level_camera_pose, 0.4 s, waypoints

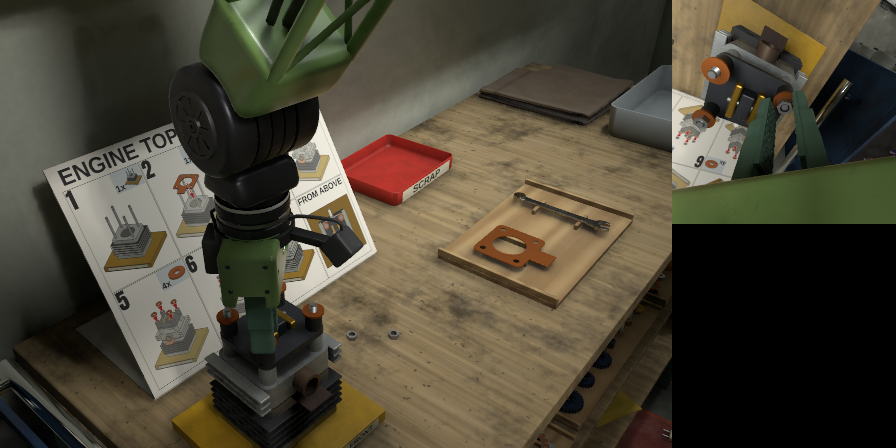R -74 442 482, 0 100 0, -2 0 -100, 19. Base. Camera 614, -1 54 84, 100 1 0
R482611370500600500498500400019 B500500500

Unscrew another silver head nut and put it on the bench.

R482611370500600500498500400000
